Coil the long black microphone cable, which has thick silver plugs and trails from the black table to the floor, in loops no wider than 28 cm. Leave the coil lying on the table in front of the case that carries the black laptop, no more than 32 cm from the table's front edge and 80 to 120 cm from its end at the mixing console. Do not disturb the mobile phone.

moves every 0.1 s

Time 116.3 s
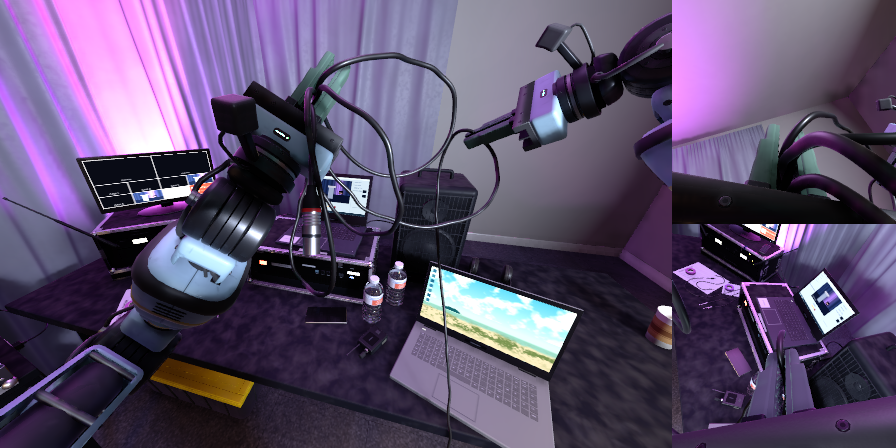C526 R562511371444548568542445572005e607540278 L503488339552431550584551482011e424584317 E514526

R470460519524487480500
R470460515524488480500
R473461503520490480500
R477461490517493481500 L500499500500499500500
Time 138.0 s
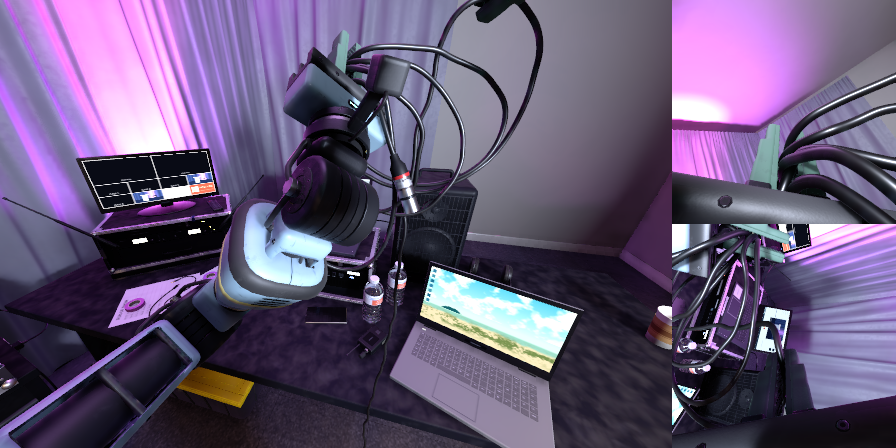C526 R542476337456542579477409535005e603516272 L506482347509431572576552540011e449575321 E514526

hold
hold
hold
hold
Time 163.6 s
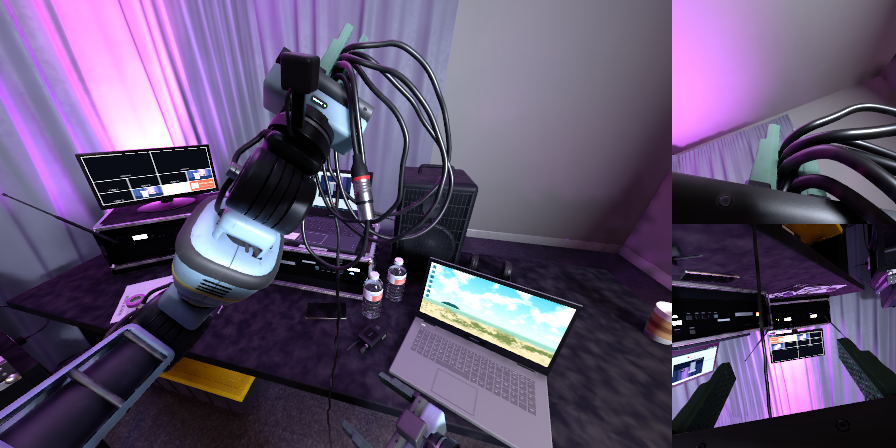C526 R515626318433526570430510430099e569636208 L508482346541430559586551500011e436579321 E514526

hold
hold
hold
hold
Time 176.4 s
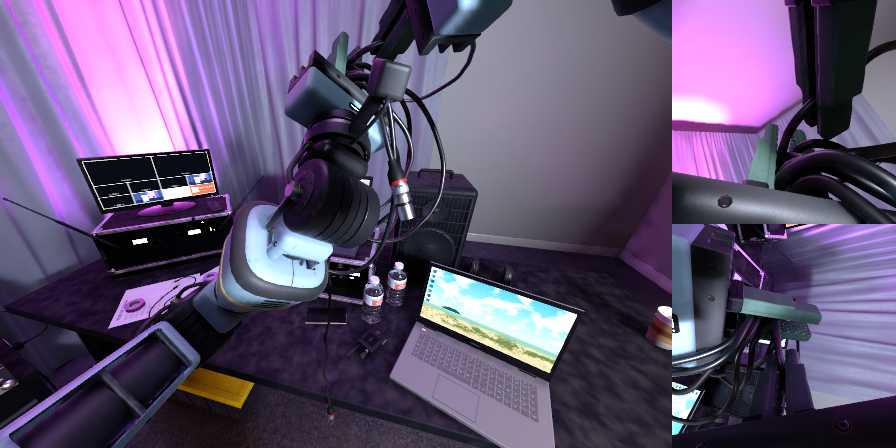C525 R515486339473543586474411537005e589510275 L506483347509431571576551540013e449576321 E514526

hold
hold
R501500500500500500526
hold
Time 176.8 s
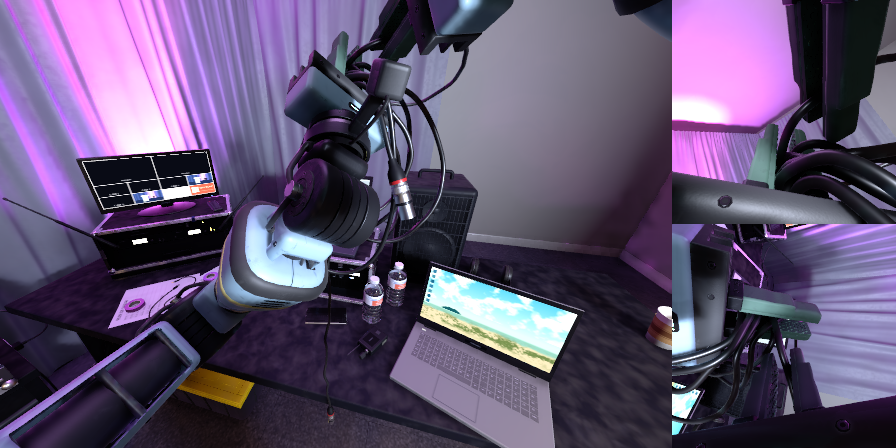C525 R516486339473543586474411537021e589510275 L506483347509431571576551540013e449576321 E514526

hold
hold
R502498496500497501500
R508491484502489503500
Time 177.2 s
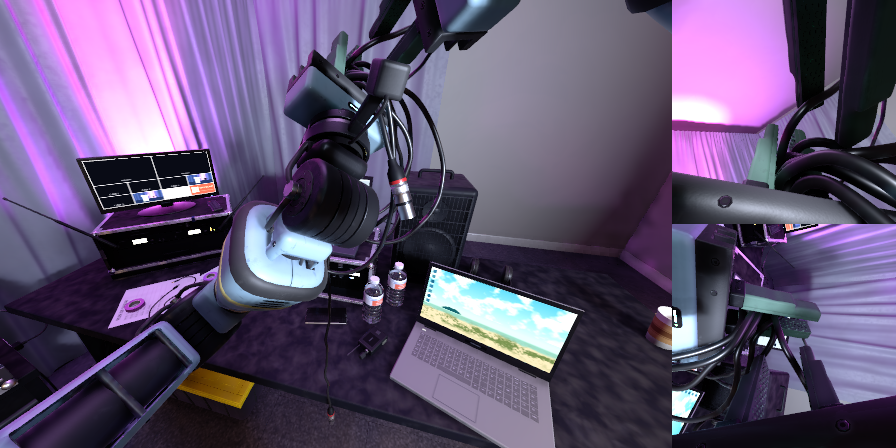C525 R516485337469543585474410535031e590510275 L506482347509431571576551540013e449576321 E514526

R515484479502484506497
R521481489498486509500
R522481505493489510494
R522481520489492510500
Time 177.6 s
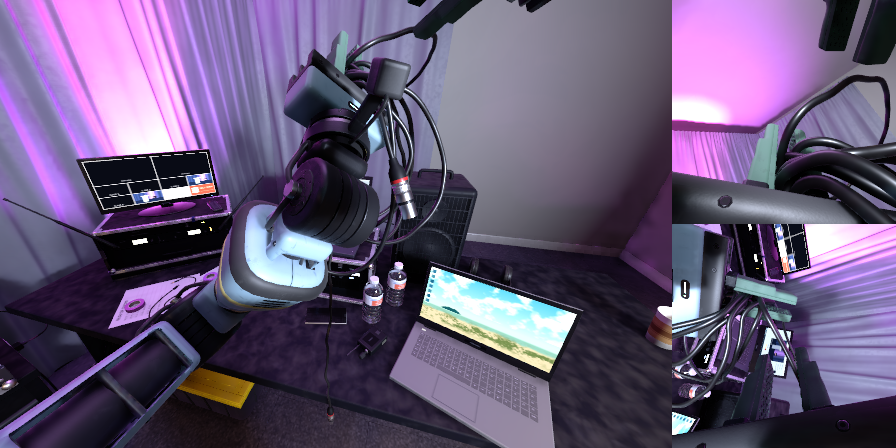C525 R525477335447541575479409536023e598515274 L506482347509431571576551540013e449576321 E514526

R521485530486495511489
R516494535484498512500
R511502537483501511488
R506505535485503510500
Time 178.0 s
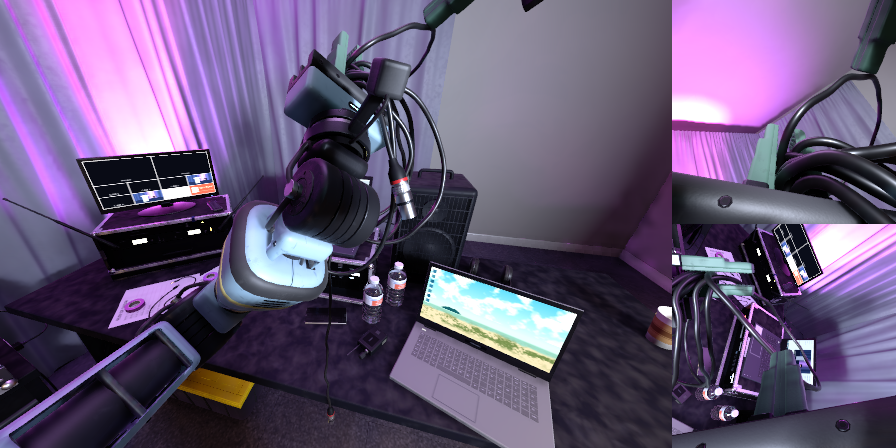C525 R532475350438548562494418557000e589512276 L506482347509431571576551540013e449576321 E514526

R502506532487504509500
R502506525490503507500
R501503512495502503500
hold
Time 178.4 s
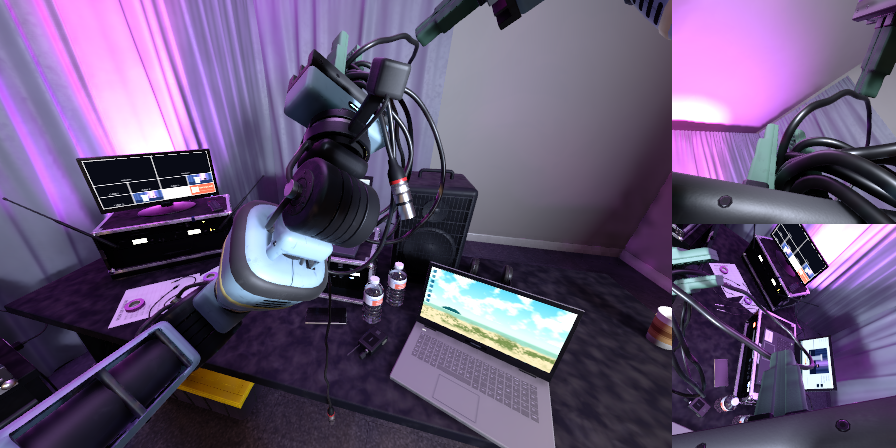C525 R533477359436550558502425566000e580508277 L506482347509431572576551540013e449576321 E514526

R501499500
hold
hold
hold
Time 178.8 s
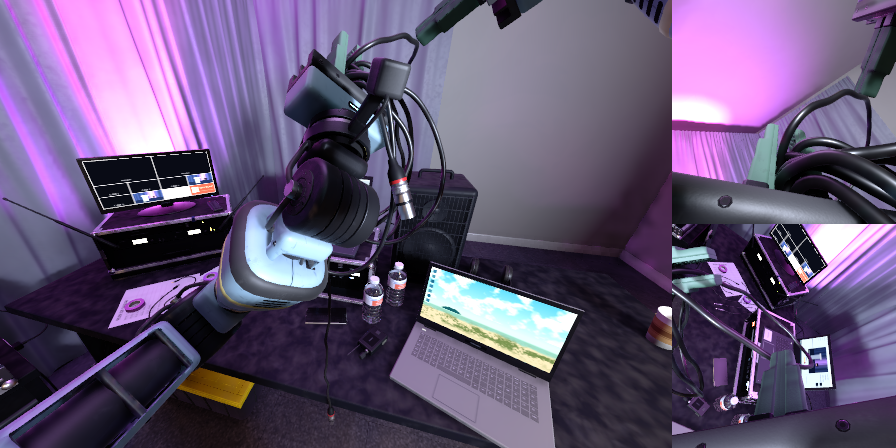C525 R533477359436550559502425566000e579507277 L506482347509431571576551540013e449576321 E514526

hold
hold
hold
hold
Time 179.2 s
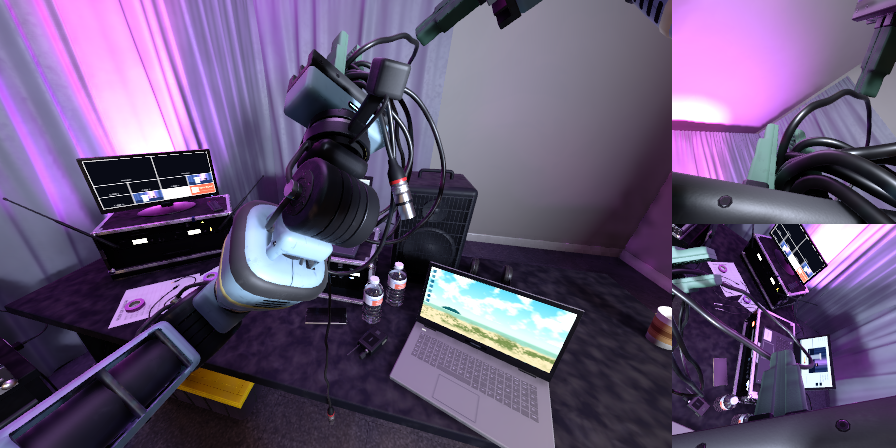C525 R533477359436550559502425566000e579508277 L506482347509431571576551540013e449576321 E514526

hold
hold
hold
hold
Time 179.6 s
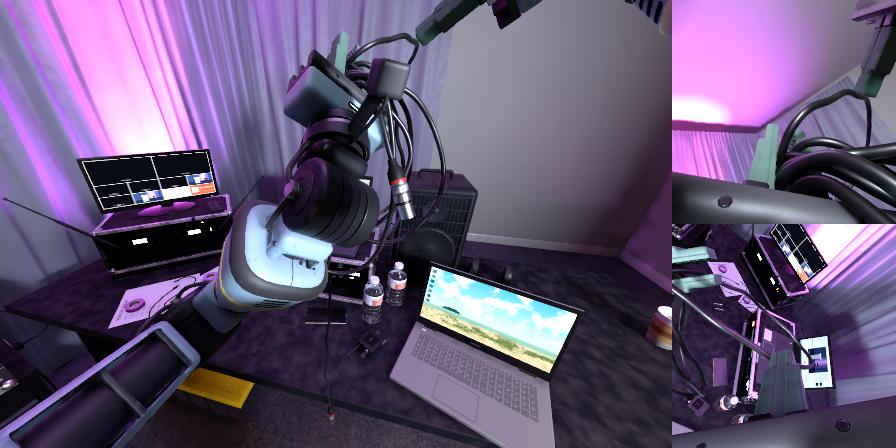C525 R533477359436550559502425566000e579508277 L506482347509431571576551540013e449576321 E514526

hold
R495509501501495503500 L502510498
R490518502501491506500 L504521495
R490522504501490508500 L506526495
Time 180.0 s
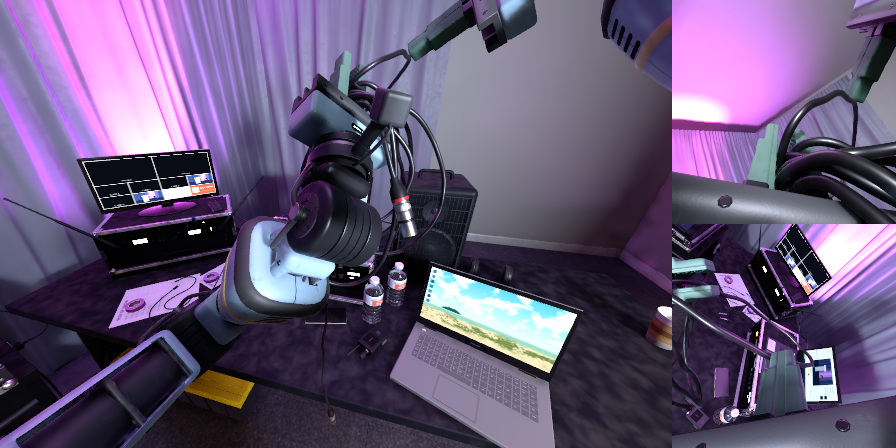C525 R530482360429545554501424565000e582513280 L507489345509431571576552540013e449579320 E514526

R489519503502490508500 L505524494e499516494
R488520502502490507500 L505524493e498515494
R488520501501490507500 L504524493e498516493
R489521502501489508500 L504524494e499517492
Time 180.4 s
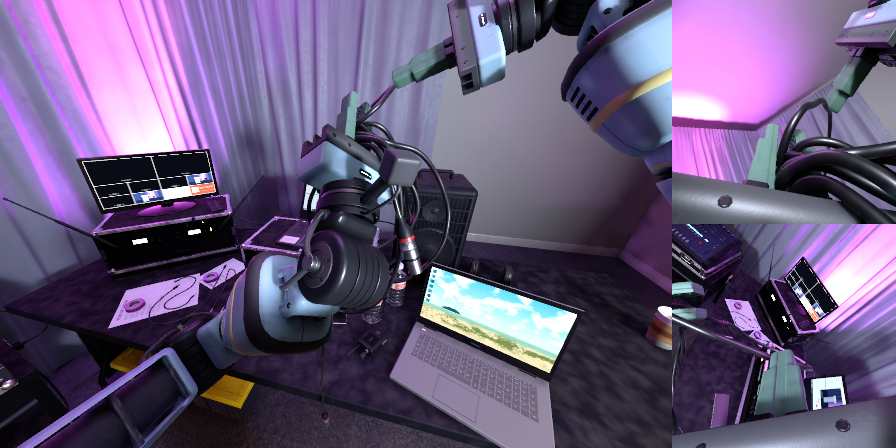C525 R525491361417535543500423563000e585525285 L509500342509431571576551540013e448587317 E514526

R490521503501490507500 L504521496e499514493
R492523504501494504500 L501505500e501503498
R494523505 L498487502e502490504
R496524505 L496479504e503484506
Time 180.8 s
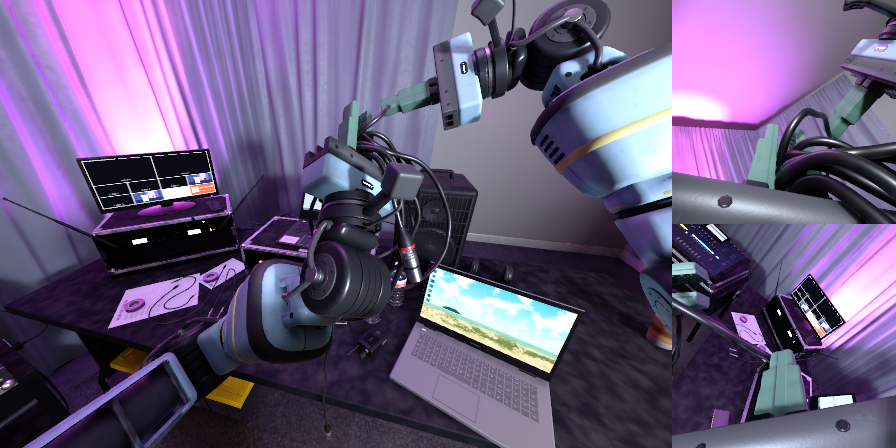C525 R522501363412531537499422562000e585535287 L509500342509430571576551540013e448589316 E514526

R496524505 L496479505e503485506
R497525502 L496479505e503485506
R497524498 L496479505e503484506
R497522493 L496478505e502484506
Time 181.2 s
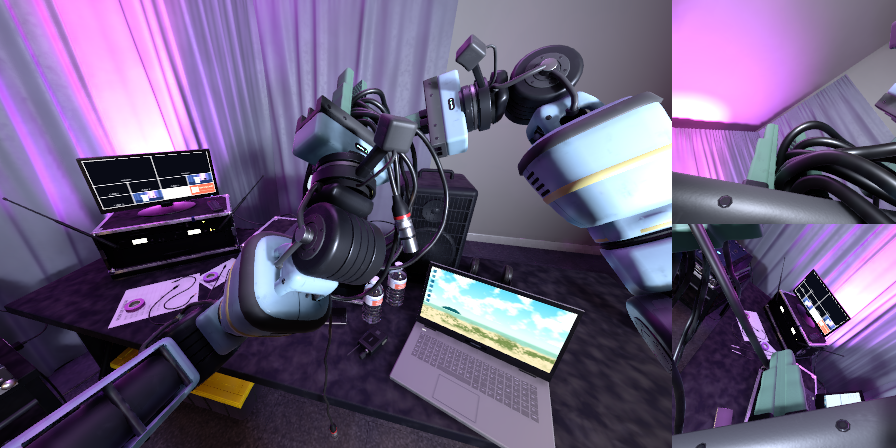C525 R520512363412531537499422562000e588544288 L507491344509431571576551540014e449583318 E514526

R497521489 L496479504e502484505
R497518484e511524497 L496479504e502484505
R497515478e513524495 L497481504e502485504
R498520472 L498488503
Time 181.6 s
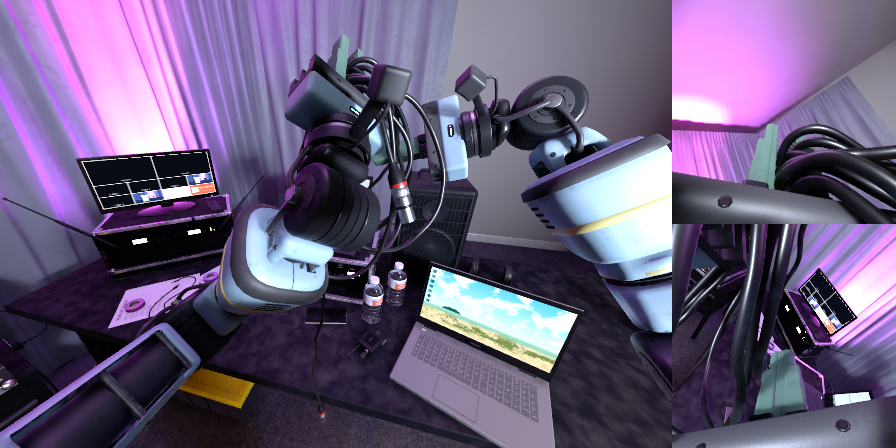C525 R519520355412531537499422562000e593555286 L506483347509431571576551540014e449576321 E514526

R500523466
R501521461
R501514461
R500508475 L499498500500499499500
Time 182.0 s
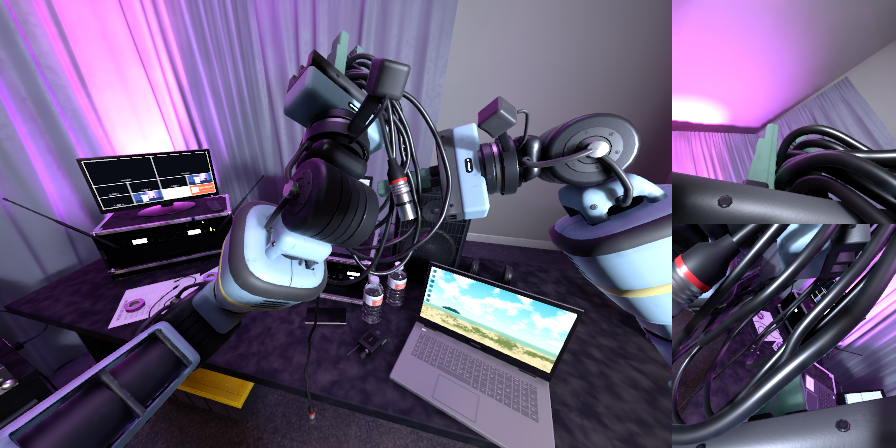C525 R519527339412531537499422562000e603566280 L506482346509431571576552540014e449576321 E514526

hold
hold
R499500500
L500499500
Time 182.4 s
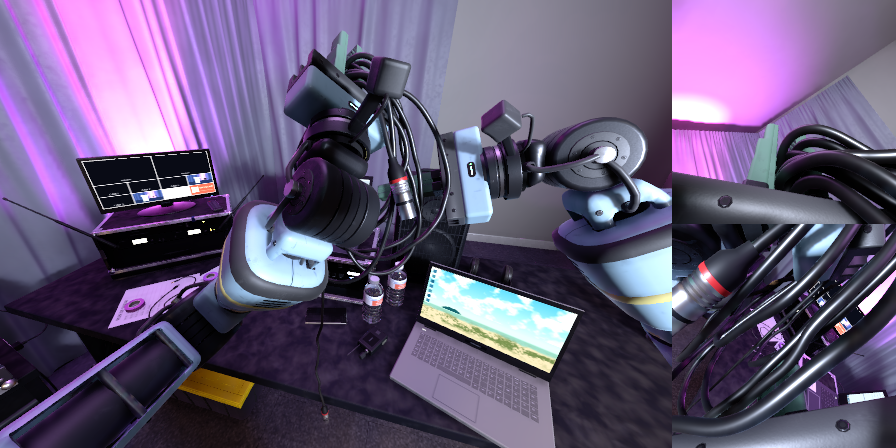C525 R519528338412531536499422563000e604567280 L506482347509431572576551540013e449576321 E514526

hold
hold
hold
R500500500
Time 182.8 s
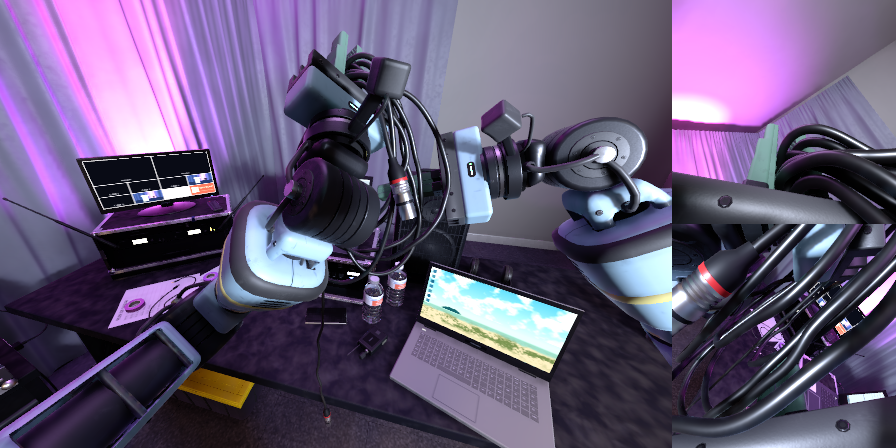C525 R519528338412531536499422563000e604567280 L506482347509431572576551540013e449576321 E514526

hold
hold
hold
hold
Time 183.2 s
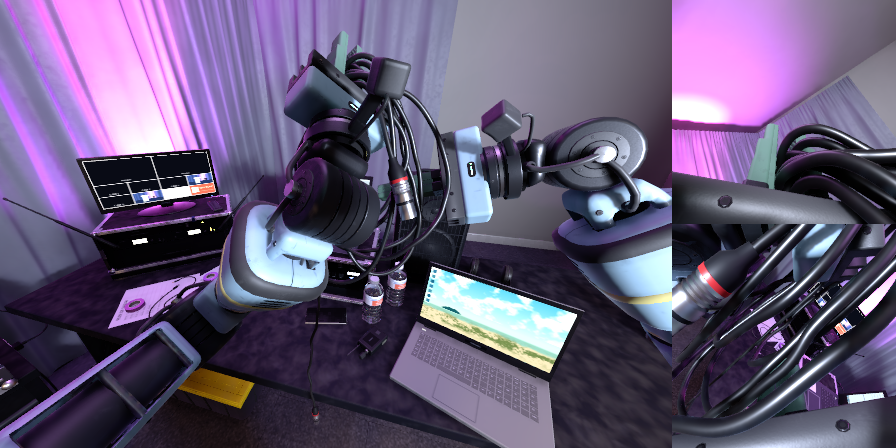C525 R519528338412531536499422563000e604567280 L506482347509431572576551540013e449576321 E514526

hold
hold
hold
hold
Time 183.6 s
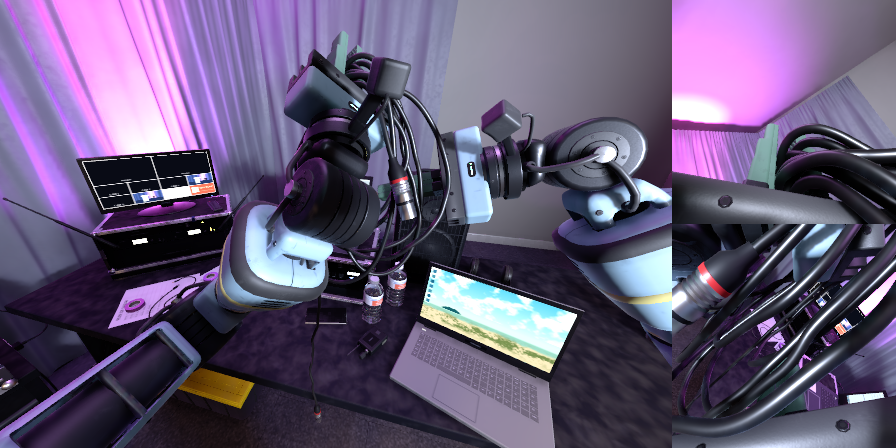C525 R519528338412531536499422563000e604567280 L506482347509431572576551540013e449576321 E514526

hold
hold
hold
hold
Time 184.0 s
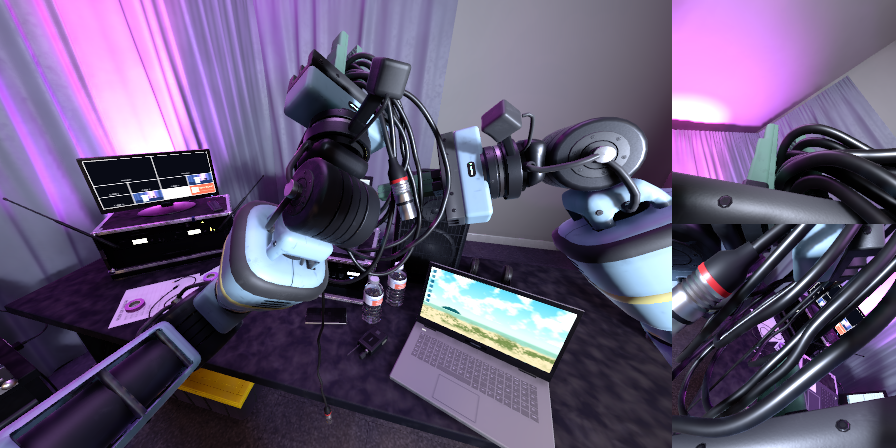C525 R519528338412531536499422563000e604567280 L506482347509431572576551540013e449576321 E514526

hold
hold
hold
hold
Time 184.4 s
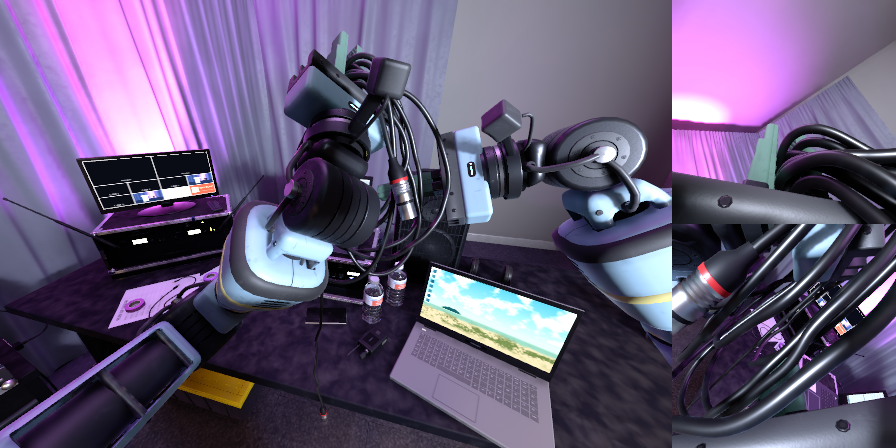C525 R519528338412531536499422563000e604567280 L506482347509431572576551540013e449576321 E514526

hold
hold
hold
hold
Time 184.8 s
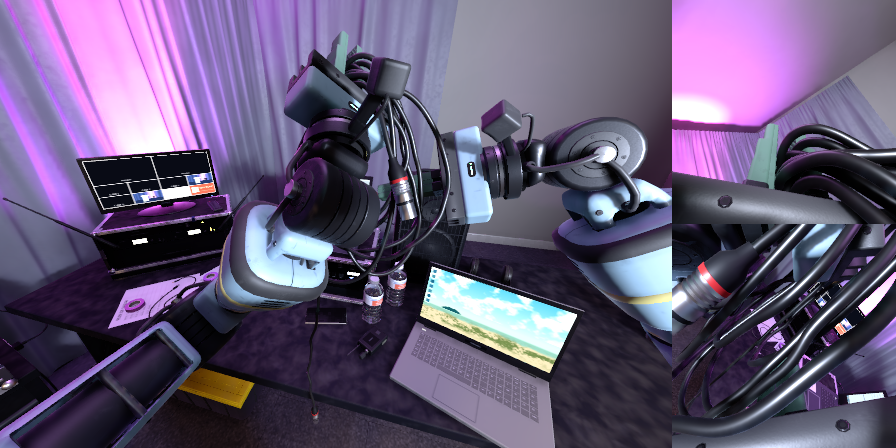C525 R519528338412531536499422563000e604567280 L506482347509431572576551540013e449576321 E514526

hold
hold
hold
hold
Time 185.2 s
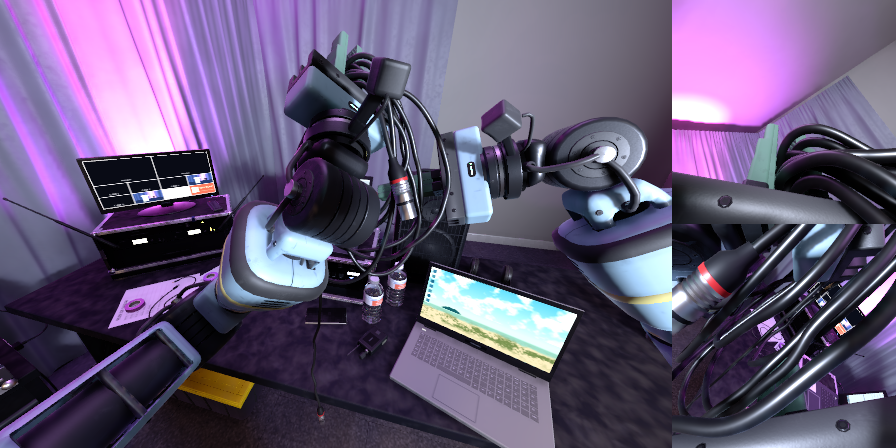C525 R519528338412531536499422563000e604567280 L506482347509431572576551540013e449576321 E514526

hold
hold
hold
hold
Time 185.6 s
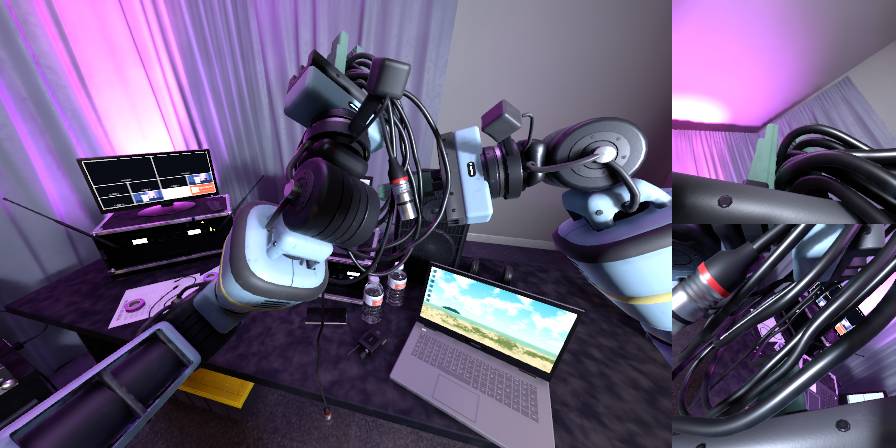C525 R519528338412531536499422563000e604567280 L506482347509431572576551540013e449576321 E514526

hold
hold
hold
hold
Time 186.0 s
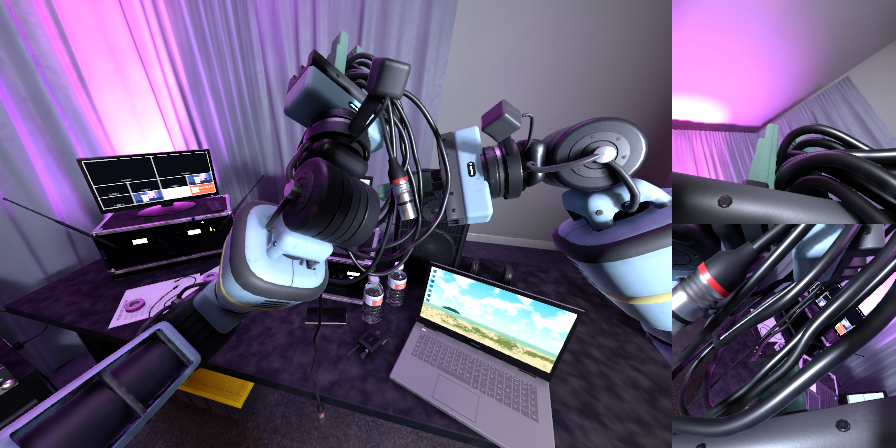C525 R519528338412531536499422563000e604567280 L506482347509431572576551540013e449576321 E514526

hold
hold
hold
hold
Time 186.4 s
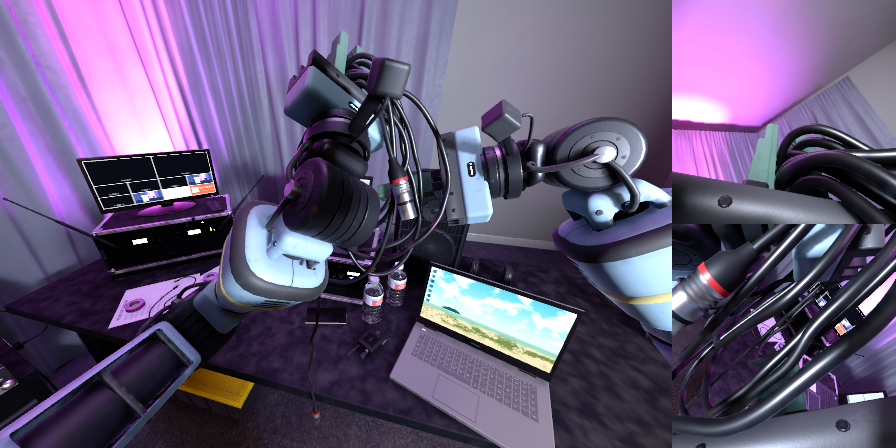C525 R519528338412531536499422563000e604567280 L506482347509431572576551540013e449576321 E514526

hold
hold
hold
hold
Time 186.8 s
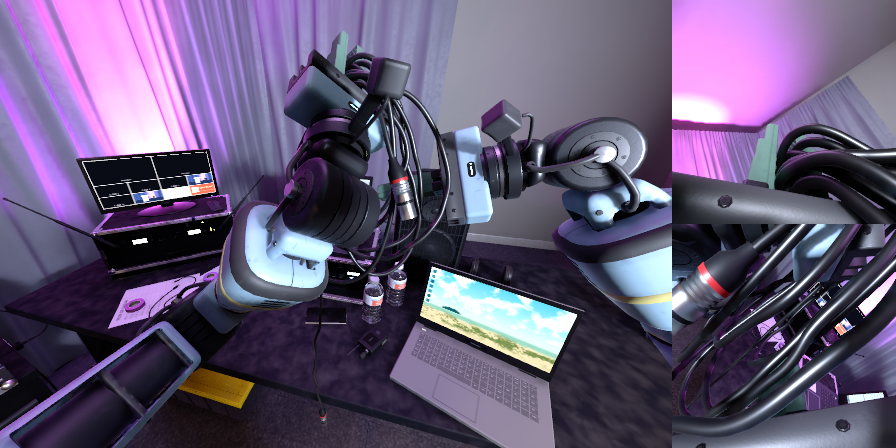C525 R519528338412531536499422563000e604567280 L506482347509431572576551540013e449576321 E514526

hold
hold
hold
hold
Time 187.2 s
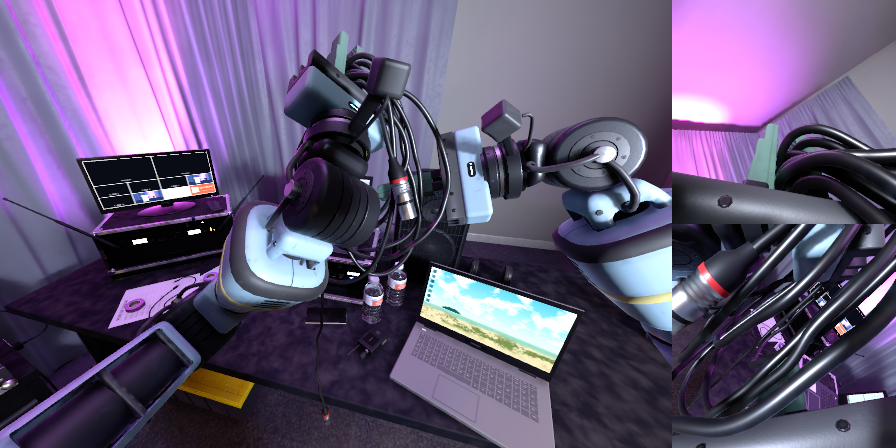C525 R519528338412531536499422563000e604567280 L506482347509431572576551540013e449576321 E514526

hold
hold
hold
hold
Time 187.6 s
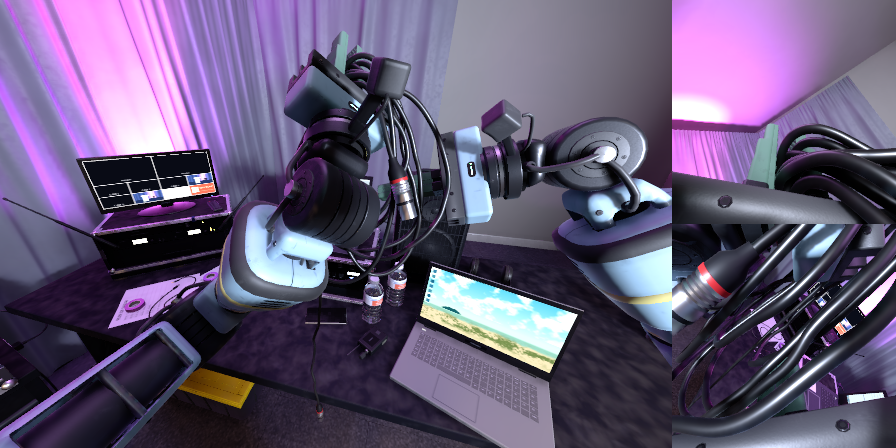C525 R519528338412531536499422563000e604567280 L506482347509431572576551540013e449576321 E514526

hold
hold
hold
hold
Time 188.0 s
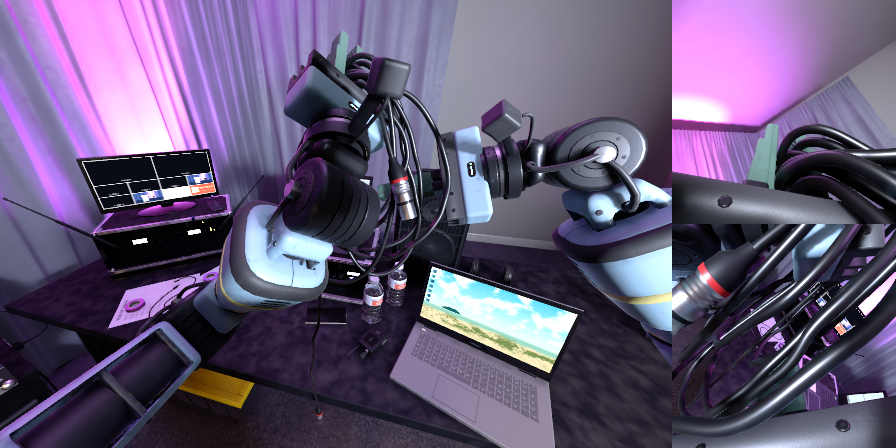C525 R519528338412531536499422563000e604567280 L506482347509431572576551540013e449576321 E514526

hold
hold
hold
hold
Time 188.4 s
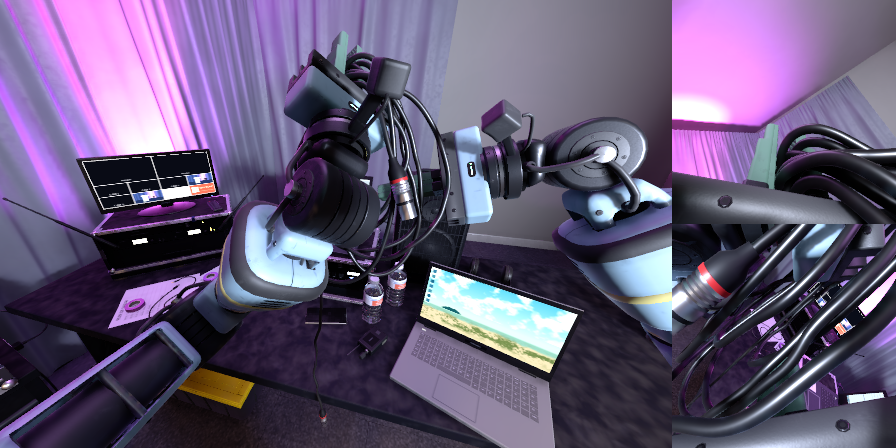C525 R519528338412531536499422563000e604567280 L506482347509431572576551540013e449576321 E514526

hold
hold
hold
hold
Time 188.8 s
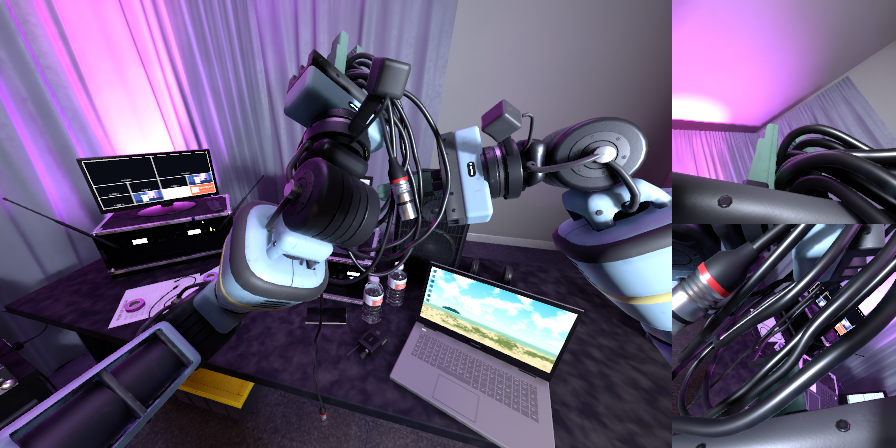C525 R519528338412531536499422563000e604567280 L506482347509431572576551540013e449576321 E514526

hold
L499498500500500500518
hold
L500499500
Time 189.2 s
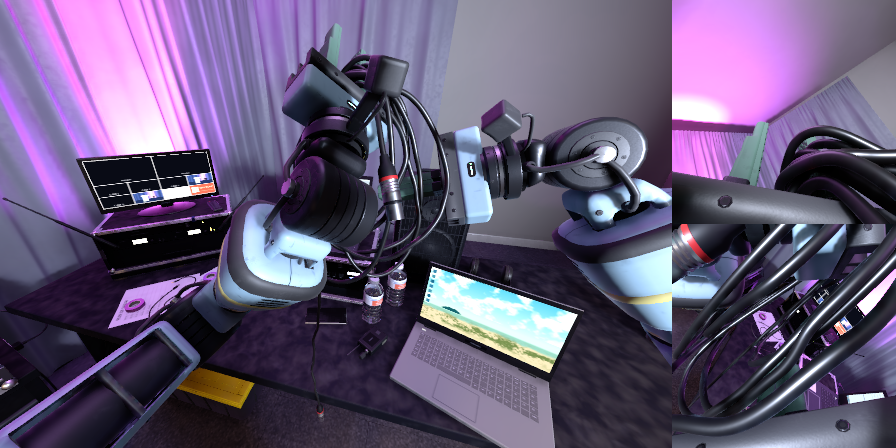C525 R519528338412531536499422563000e604567280 L505482346509431572576551540032e449575321 E514526

hold
hold
hold
hold
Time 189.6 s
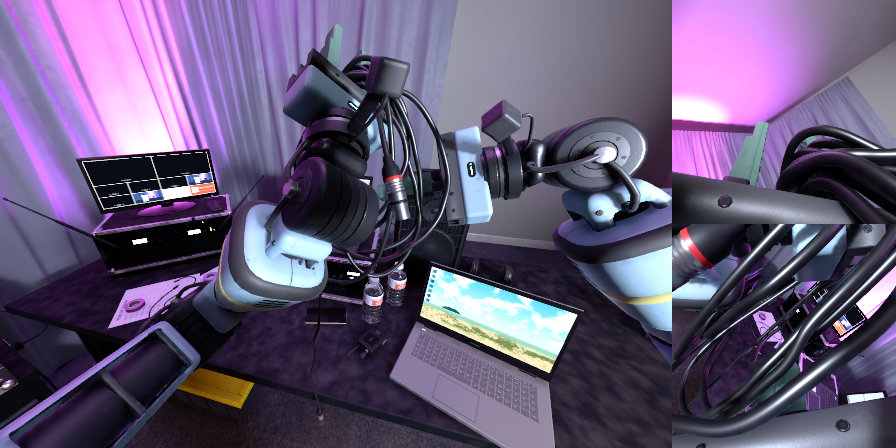C525 R519528338412531536499422563000e604567280 L506482347509431572576551540032e449576321 E514526

hold
L500499500500499500468
hold
hold
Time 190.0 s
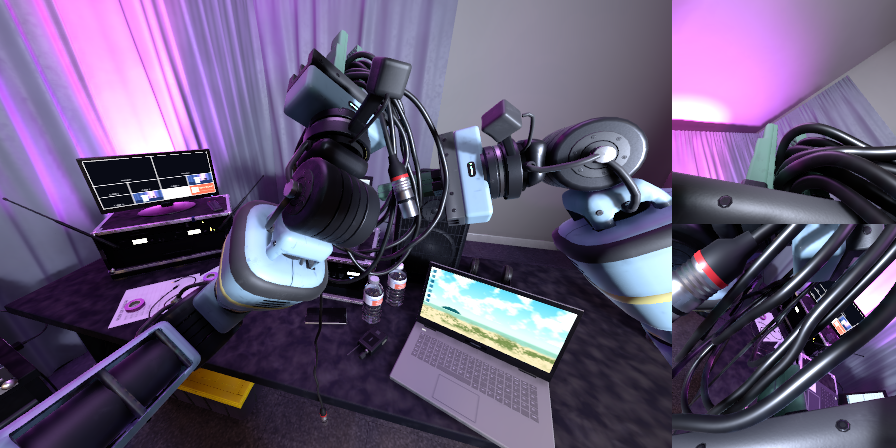C525 R519528338412531536499422563000e604567280 L506482347509431572576552540014e449576321 E514526

hold
hold
hold
hold
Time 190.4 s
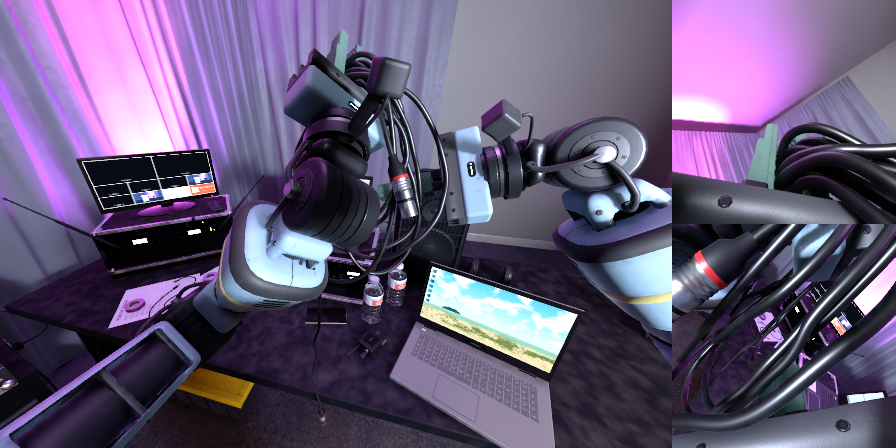C525 R519528338412531536499422563000e604567280 L506482346509431572576552540014e449576321 E514526

hold
hold
hold
hold
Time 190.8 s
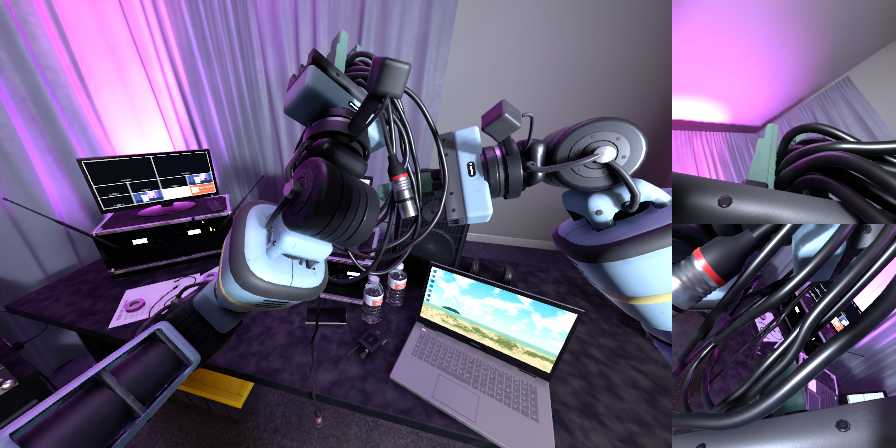C525 R519528338412531536499422563000e604567280 L506482346509431572576552540014e449575321 E514526

hold
hold
R514495495498503502500
R529490490496505503500
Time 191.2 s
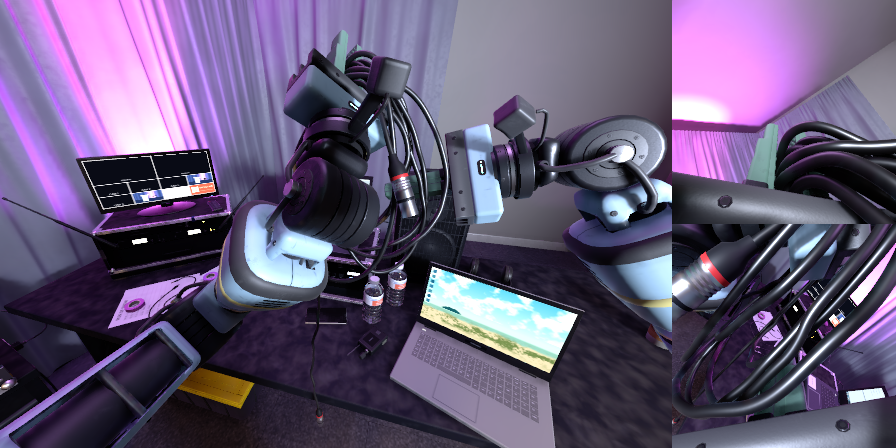C525 R523526337413530538502423564000e606567278 L506482346509431572576551540014e450575321 E514526

R536488488495506504500
R535490488494506505510
R533498488489508509507
R532507487483511513512
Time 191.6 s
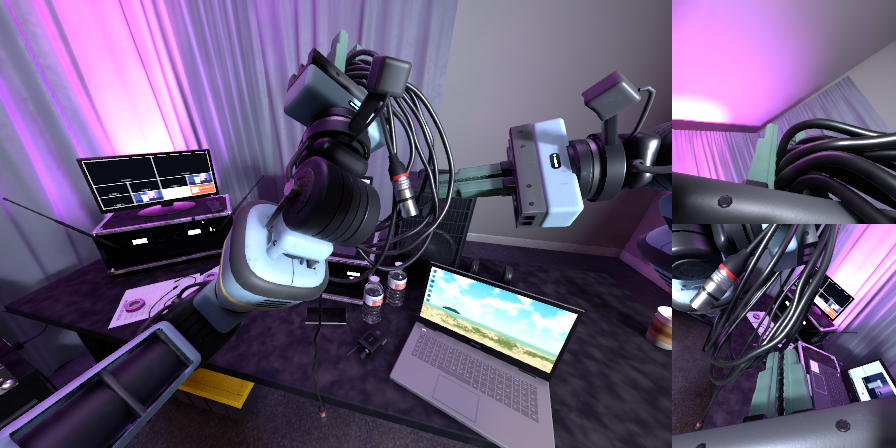C525 R538524332414526545518434573004e616568271 L506482347509431572576551540014e450575321 E514526

R531518486477514518500
R530526485473516522517
R529530485471517524500
R528530485471517524509e521525453
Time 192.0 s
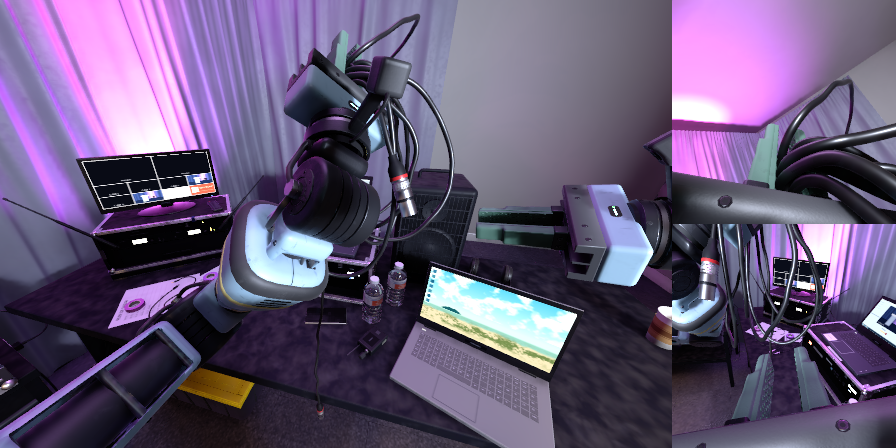C525 R551535325420518557553479582029e627579253 L506482347509431572576551541013e449575321 E514526

R527531485470517524500
R525532486470516524507
R516533490470514525500
R505533494470513526506 L500499500500501500500
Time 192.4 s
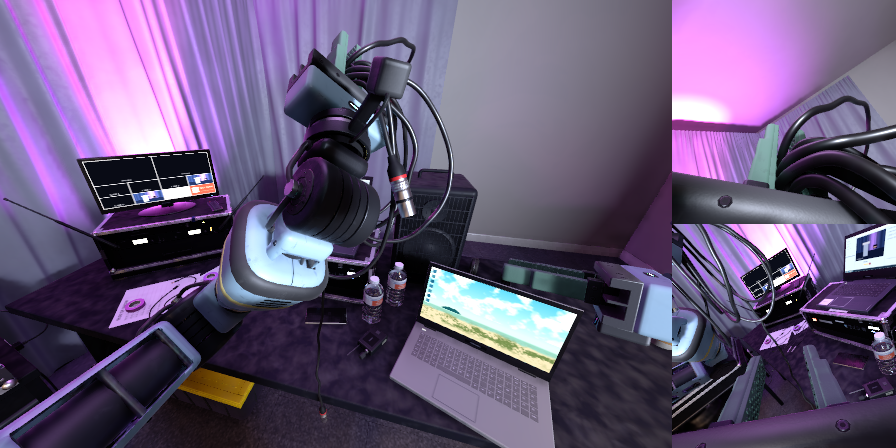C525 R560550320428517567568537563044e634586233 L506482347509431572576551540013e449576321 E514526

R496533497470512527500 L500500500500505500500
R492534498470511528507 L501500500500508500500
R491535499470510528500 L501499500500510500500
R491534499471510528506 L502499500500511499500
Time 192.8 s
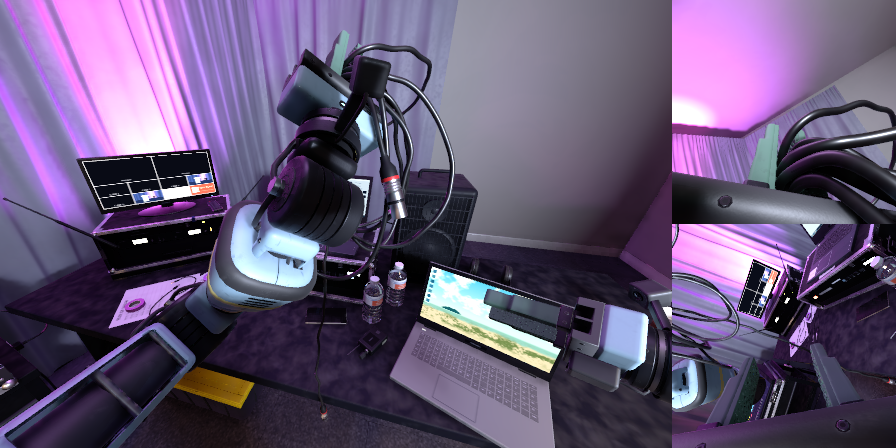C525 R557565319432518571549584525057e633593225 L506482346518431570580551531013e447576321 E514526

R491535499470511528500 L502500500500511500500
R491535498470510528506 L502499499500511500500
R491535498470510527500 L501498499500511500500
R490535498471510527507 L502499499500511500500
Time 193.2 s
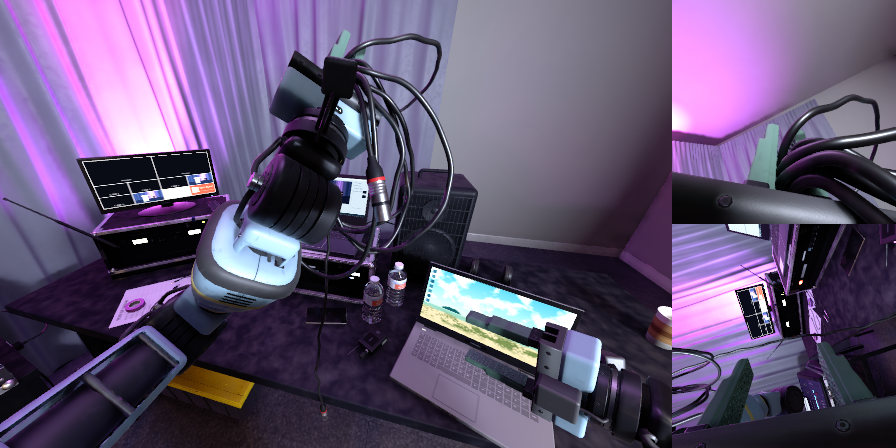C525 R553581318435522573509597479069e626604221 L507482346529431566584551517013e443578321 E514526

R485535499472510526500 L502500499500511500500
R479537499474509525507 L502500499500511500500e487499500
R471537500476508524500 L501500499500511500500
R467538500478508522508 L501499499500511500500
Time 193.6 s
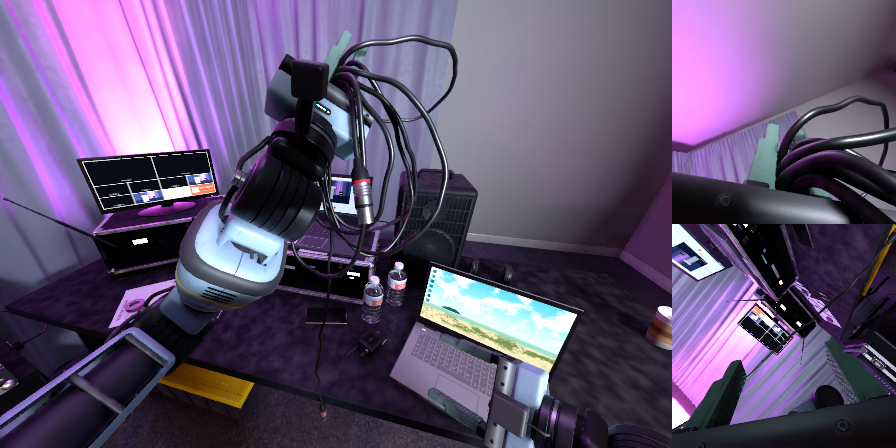C525 R542597318435525572469578446084e611619218 L508482346539430561586551504013e437578321 E514526

R465538500479507522500 L501499499499507500500
R465538500479507522507
R465538500479507522500e451523488
R464538500479507522507e452518486
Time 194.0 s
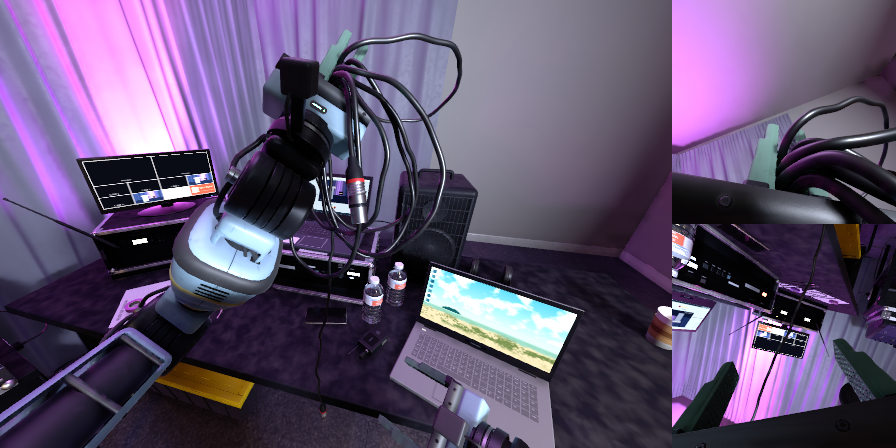C525 R526614318434525571441542431098e589631213 L508482346541431560586551500013e436578321 E514526

R465538500479507522500e451514485
R467535500480506520500e454509486 L500499500
R480522499487504512500e472505492
R494506499
